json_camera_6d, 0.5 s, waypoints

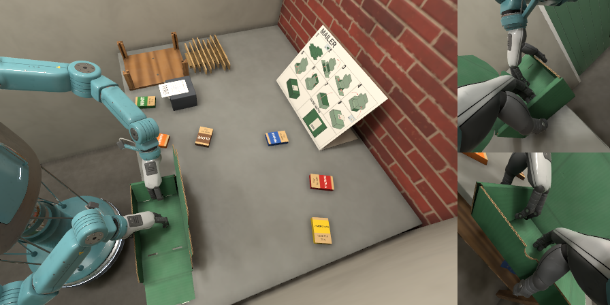R -267 251 785, -7 57 82, 90 -32 30, 88, tips 16 -3 124, 21 100 125, 4 101 125. L -254 122 843, -5 50 86, -26 -84 47, 46, tips 16 -19 124, 21 -79 125, 4 -80 125. Base. Camera 1617, 5 -50 -87
{"right": {"position": [-0.267, 0.251, 0.785], "rotation": [-0.432, -0.756, 0.493, 0.899, -0.316, 0.303], "gripper": 0.088, "thumb": [0.016, -0.003, 0.124], "index": [0.021, 0.100, 0.125], "middle": [0.004, 0.101, 0.125]}, "left": {"position": [-0.254, 0.122, 0.843], "rotation": [-0.965, 0.199, -0.173, -0.258, -0.843, 0.471], "gripper": 0.046, "thumb": [0.016, -0.019, 0.124], "index": [0.021, -0.079, 0.125], "middle": [0.004, -0.080, 0.125]}, "base": [0.000, 0.000, 0.000]}

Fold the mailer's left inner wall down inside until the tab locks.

{"right": {"position": [-0.269, 0.257, 0.793], "rotation": [-0.435, -0.758, 0.487, 0.893, -0.295, 0.339], "gripper": 0.089, "thumb": [0.015, -0.003, 0.124], "index": [0.021, 0.100, 0.125], "middle": [0.005, 0.102, 0.126]}, "left": {"position": [-0.253, 0.126, 0.853], "rotation": [-0.967, 0.193, -0.167, -0.247, -0.869, 0.429], "gripper": 0.033, "thumb": [0.016, -0.025, 0.124], "index": [0.021, -0.072, 0.125], "middle": [0.004, -0.073, 0.125]}, "base": [0.000, 0.000, 0.000]}
